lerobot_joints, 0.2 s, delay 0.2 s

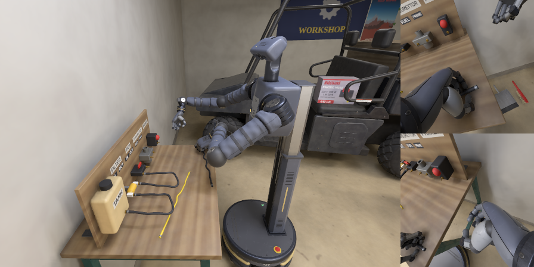R joints 47 44 -38 74 91 -79 22, 566 -233 76, -47 60 -64, 88 24 -42, 10, tips 17 29 107, 17 65 108, 7 44 74, -10 40 66, -21 39 60. L joints 56 15 -95 114 14 -90 115, 411 -76 -4, 5 -31 -95, -99 -16 0, 7, tips 18 -31 106, 18 -63 108, 7 -43 75, -10 -40 66, -21 -39 59. Torso joints 742. Base. Camera 375 1025 655, 4 -90 -44, -100 -3 -2
{"right_j1.pos": 46.8, "right_j2.pos": 43.5, "right_j3.pos": -37.8, "right_j4.pos": 73.9, "right_j5.pos": 91.2, "right_j6.pos": -79.3, "right_j7.pos": 21.9, "right_grip.pos": 11, "right_thumb_x.pos": 17.4, "right_thumb_y.pos": 28.9, "right_thumb_z.pos": 106.7, "right_index_x.pos": 17.5, "right_index_y.pos": 65.0, "right_index_z.pos": 107.6, "right_middle_x.pos": 6.6, "right_middle_y.pos": 43.8, "right_middle_z.pos": 73.9, "right_ring_x.pos": -9.7, "right_ring_y.pos": 40.0, "right_ring_z.pos": 66.1, "right_little_x.pos": -20.9, "right_little_y.pos": 39.1, "right_little_z.pos": 59.8, "left_j1.pos": 55.5, "left_j2.pos": 14.6, "left_j3.pos": -94.5, "left_j4.pos": 114.4, "left_j5.pos": 13.8, "left_j6.pos": -89.8, "left_j7.pos": 115.0, "left_grip.pos": 7, "left_thumb_x.pos": 17.8, "left_thumb_y.pos": -31.2, "left_thumb_z.pos": 106.4, "left_index_x.pos": 18.1, "left_index_y.pos": -62.7, "left_index_z.pos": 107.9, "left_middle_x.pos": 6.5, "left_middle_y.pos": -43.3, "left_middle_z.pos": 74.6, "left_ring_x.pos": -9.7, "left_ring_y.pos": -40.0, "left_ring_z.pos": 65.9, "left_little_x.pos": -21.4, "left_little_y.pos": -39.0, "left_little_z.pos": 59.5, "t1.pos": 741.6, "forward.pos": 0.0, "left.pos": 0.0, "turn_left.pos": 0.0}

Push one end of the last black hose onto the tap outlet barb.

{"right_j1.pos": 46.9, "right_j2.pos": 43.5, "right_j3.pos": -37.9, "right_j4.pos": 73.8, "right_j5.pos": 91.2, "right_j6.pos": -79.3, "right_j7.pos": 21.9, "right_grip.pos": 11, "right_thumb_x.pos": 17.4, "right_thumb_y.pos": 28.9, "right_thumb_z.pos": 106.7, "right_index_x.pos": 17.3, "right_index_y.pos": 65.6, "right_index_z.pos": 107.7, "right_middle_x.pos": 6.6, "right_middle_y.pos": 43.9, "right_middle_z.pos": 74.1, "right_ring_x.pos": -9.8, "right_ring_y.pos": 40.0, "right_ring_z.pos": 65.5, "right_little_x.pos": -21.4, "right_little_y.pos": 39.2, "right_little_z.pos": 59.1, "left_j1.pos": 55.3, "left_j2.pos": 14.6, "left_j3.pos": -94.6, "left_j4.pos": 114.1, "left_j5.pos": 13.5, "left_j6.pos": -89.5, "left_j7.pos": 115.0, "left_grip.pos": 1, "left_thumb_x.pos": 17.7, "left_thumb_y.pos": -33.7, "left_thumb_z.pos": 106.5, "left_index_x.pos": 18.4, "left_index_y.pos": -55.1, "left_index_z.pos": 107.8, "left_middle_x.pos": 6.5, "left_middle_y.pos": -43.3, "left_middle_z.pos": 74.8, "left_ring_x.pos": -9.7, "left_ring_y.pos": -39.9, "left_ring_z.pos": 65.8, "left_little_x.pos": -21.2, "left_little_y.pos": -39.1, "left_little_z.pos": 59.3, "t1.pos": 741.5, "forward.pos": 0.0, "left.pos": 0.0, "turn_left.pos": 0.0}
